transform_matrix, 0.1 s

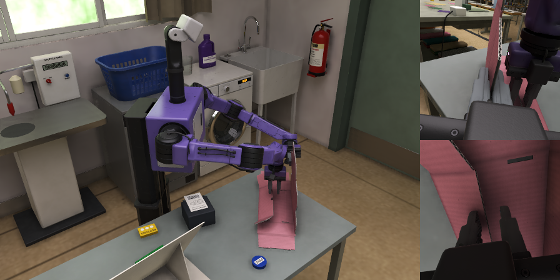R 458 56 845, 1 0 -100, 100 3 1, 27. L 535 145 948, 3 -100 -3, -100 -3 -6, 7. Base. Camera 400 -1347 1889, -15 86 -49, 99 15 -3
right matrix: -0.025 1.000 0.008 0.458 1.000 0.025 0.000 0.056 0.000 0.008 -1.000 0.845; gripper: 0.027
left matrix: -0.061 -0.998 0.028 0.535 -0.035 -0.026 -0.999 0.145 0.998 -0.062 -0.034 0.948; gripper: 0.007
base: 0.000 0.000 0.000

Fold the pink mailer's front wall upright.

right matrix: -0.020 1.000 0.022 0.462 1.000 0.020 -0.002 0.056 -0.002 0.022 -1.000 0.833; gripper: 0.026
left matrix: -0.050 -0.999 0.018 0.538 -0.043 -0.016 -0.999 0.139 0.998 -0.051 -0.042 0.942; gripper: 0.004
